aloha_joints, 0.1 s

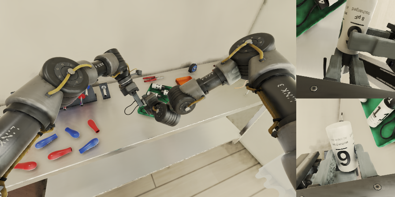R joints 99 20 -130 118 -17 -68 32, 611 -89 156, 87 24 -42, -31 -41 -86, 34. L joints 96 -13 -135 34 -39 74 -84, 602 -55 144, -40 -42 -81, -83 -20 51, 13. Torso joints 774. Camera 132 -14 625, 72 -12 -69, -17 -99 0
[1.669, -0.230, -2.363, 0.595, -0.688, 1.297, -1.473, 0.12, 1.736, 0.352, -2.270, 2.051, -0.305, -1.193, 0.558, 0.31, 0.774]

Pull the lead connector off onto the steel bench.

[1.677, -0.136, -2.234, 0.732, -0.751, 1.156, -1.520, 0.00, 1.734, 0.351, -2.264, 2.052, -0.315, -1.195, 0.563, 0.00, 0.774]
